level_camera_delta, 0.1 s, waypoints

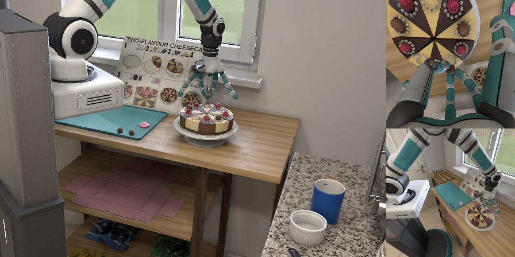R 88 574 1613, 0 100 0, -3 0 100, 16, tips 0 -16 147, 101 -33 138, 9 13 147, -10 13 147, -101 -33 139. Base. Camera 727, 2 41 91, 100 -6 0

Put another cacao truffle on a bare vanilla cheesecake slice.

R500505500500499500485t500504498i501500500m497496498r502498499l495499496 B501500500
